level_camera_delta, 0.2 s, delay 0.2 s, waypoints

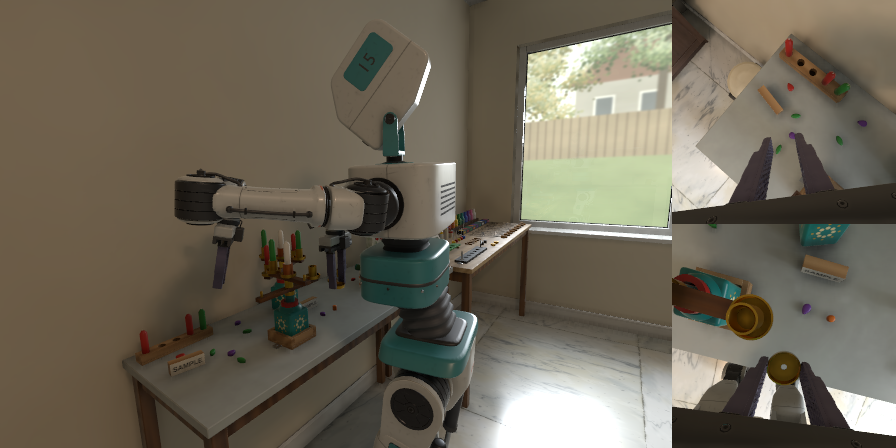R -12 380 1114, 0 100 0, 54 0 84, 47. L -337 299 927, -23 97 -3, -15 0 99, 33. Base. Camera 528, -1 16 99, 100 4 0

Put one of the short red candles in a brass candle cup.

R478434457500487500490 L445539541500501499503 B500500500
